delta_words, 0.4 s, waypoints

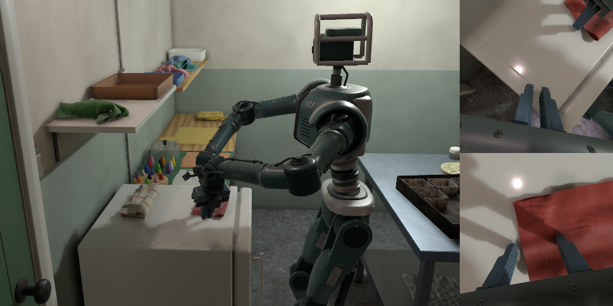R -84 757 1558, 0 100 -1, 10 1 100, 58. L -77 660 1333, -18 91 36, 90 0 44, 11. Base. Camera 773, 0 32 95, 100 0 0

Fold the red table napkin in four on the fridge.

R down 6 tipaway 0 B500500500
